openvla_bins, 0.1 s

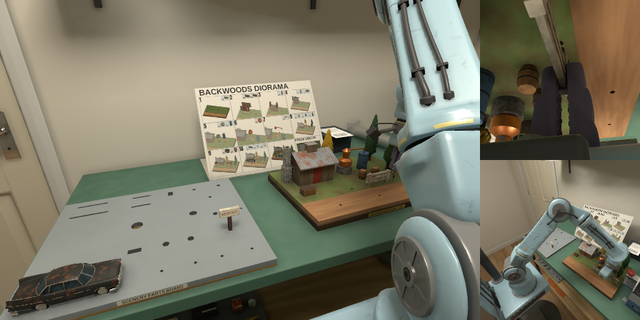R 423 14 698, -9 93 35, 32 36 -88, 6. Base. Camera 370, -3 -92 -39

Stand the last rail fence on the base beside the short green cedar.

128 129 129 128 128 128 12 128 128 128
